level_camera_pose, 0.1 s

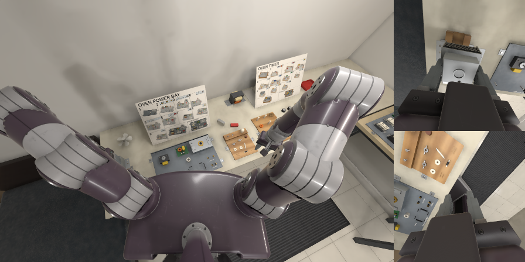R 328 693 280, 0 100 1, 88 0 -47, 32. L -441 743 221, -1 100 0, 94 1 35, 64. Base. Camera 902, 0 87 49, 100 0 0
R582673320500600501588500453032 L390686305499600500594501535064 B500500500

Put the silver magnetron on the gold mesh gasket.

L400681309499600500594501535054
